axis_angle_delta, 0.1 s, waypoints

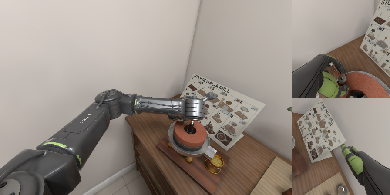R 514 -282 326, -1 0 -100, 100 9 -1, 30, tips 56 104 74, 27 144 96, 4 154 102, -18 145 97, -40 123 85. L 558 83 181, 26 -17 -95, -56 -83 0, 29, tips 15 -25 124, 24 -68 125, 6 -69 125, -10 -41 66, -21 -40 59. Base. Head 28 36. Camera 102 38 622, 72 38 -58, 47 -89 0

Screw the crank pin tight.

right position: -0.1 0.2 0.1; rotation: 0.62 -0.18 -0.77 0.2; gripper: 3.0; thumb: 0.0 0.0 0.1; index: 0.0 0.0 0.0; middle: 0.0 0.0 -0.1; ring: 0.0 -0.1 0.0; little: 0.0 0.0 0.0
left position: -0.1 0.2 0.0; rotation: 0.31 0.33 0.89 0.9; gripper: 2.9; thumb: 0.0 0.1 0.0; middle: 0.0 0.0 0.0; ring: 0.0 0.0 0.0; little: 0.1 0.0 -0.1
base: 0.0 0.0 0.0
